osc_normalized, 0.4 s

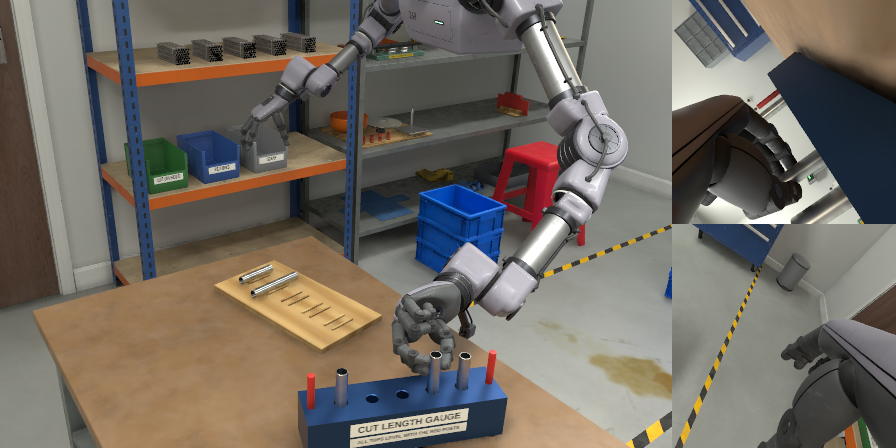R 322 -453 63, 0 0 -100, 100 0 0, 96, tips 15 -12 123, 26 105 124, 5 106 125, -16 106 122, -40 102 103. L 402 682 106, 24 97 -4, -97 25 6, 10, tips 15 -33 124, 21 -59 125, 5 -58 125, -12 -43 56, -28 -40 51. Base. Camera 789 1317 631, -33 -85 -41, -94 35 2

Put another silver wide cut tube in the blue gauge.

[0.000, 0.000, 0.000, 0.000, 0.000, 0.000, -1.00, 0.000, 0.000, 0.000, 0.000, 0.000, 0.000, 0.000, 0.000, 0.000, 0.000, 0.000, 0.000, 0.000, 0.000, 0.000, -0.002, -0.004, -0.050, 0.020, -0.025, 0.000, 0.99, 0.000, 0.000, 0.000, 0.000, 0.000, 0.000, 0.000, 0.000, 0.000, 0.000, 0.000, 0.000, 0.000, 0.000, 0.000, 0.000, 0.000, 0.000]
